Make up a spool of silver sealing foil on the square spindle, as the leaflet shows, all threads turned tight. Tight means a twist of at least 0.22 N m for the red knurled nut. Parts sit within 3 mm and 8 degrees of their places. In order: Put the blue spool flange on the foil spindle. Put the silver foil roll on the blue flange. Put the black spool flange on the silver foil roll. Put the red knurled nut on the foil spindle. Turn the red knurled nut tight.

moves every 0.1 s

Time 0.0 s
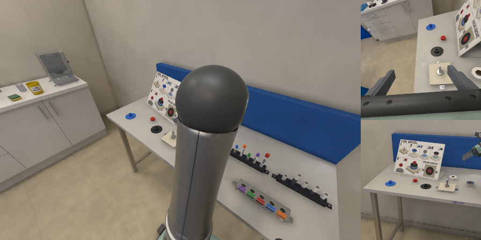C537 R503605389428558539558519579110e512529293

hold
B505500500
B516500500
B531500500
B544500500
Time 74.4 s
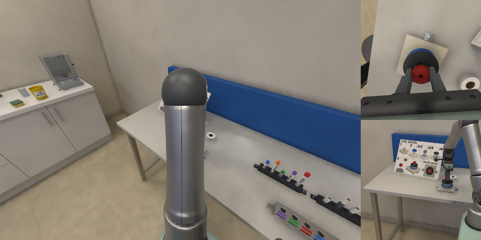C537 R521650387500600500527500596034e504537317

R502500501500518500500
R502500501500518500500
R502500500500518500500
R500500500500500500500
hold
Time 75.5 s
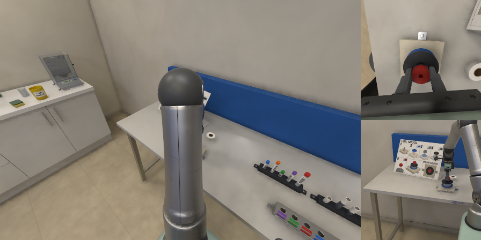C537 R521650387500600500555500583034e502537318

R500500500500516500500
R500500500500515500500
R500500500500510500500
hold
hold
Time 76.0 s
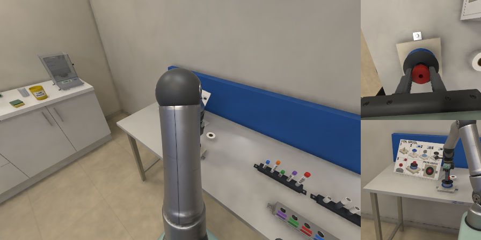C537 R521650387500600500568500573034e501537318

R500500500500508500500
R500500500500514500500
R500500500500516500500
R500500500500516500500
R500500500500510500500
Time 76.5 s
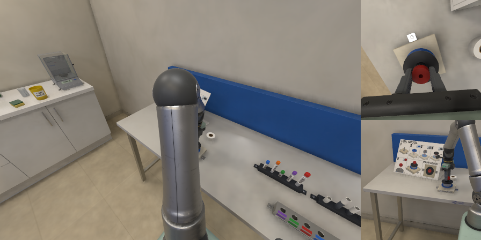C537 R521650387500600500583500555034e499537318

R500500500500504500500
hold
hold
R500500500500501500516
hold
hold
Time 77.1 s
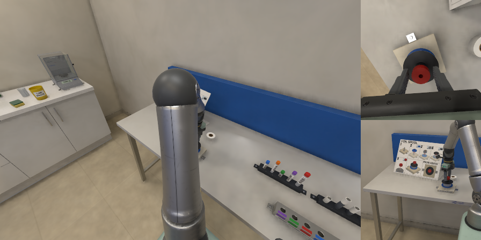C537 R521650387500600500584500554050e499537318

hold
R500497500500500500507
R500492500
R500484499500500500516
R500475499501500500500
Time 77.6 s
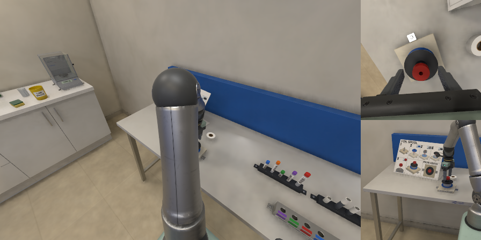C537 R521646387500600500584500554073e499536316

R500471496504499499514
R499471492509497498500
R498473489512495497510
R499476487514495497500
R499478488514495498509
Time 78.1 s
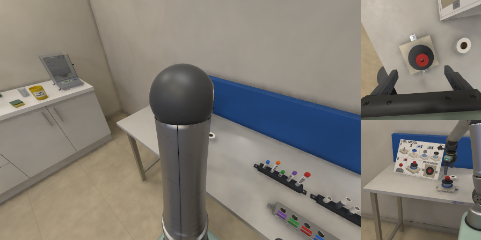C537 R520631383503598518580487558097e503529295

R498478488514495498500
R498482490512495497504
R499487492508497498500
R499492496505498499500
hold
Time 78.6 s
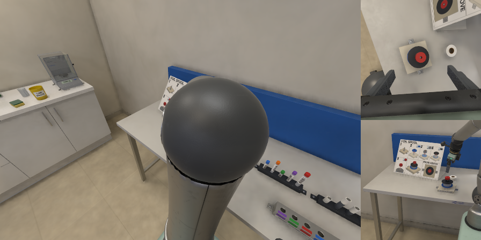C537 R519622378505593537575472560110e509526276

R500500500500500500500
hold
hold
hold
R500500500
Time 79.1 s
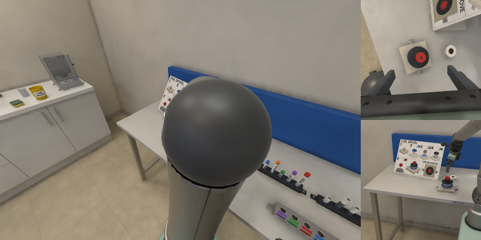C537 R519622378505593537575472560110e509526276

hold
hold
hold
hold
hold
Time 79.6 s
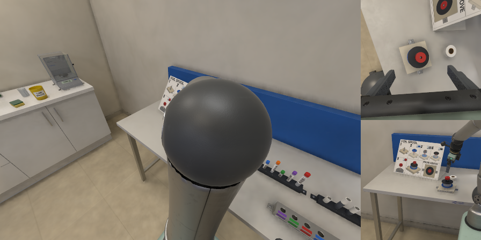C537 R519622378505593537575472560110e509526276

done
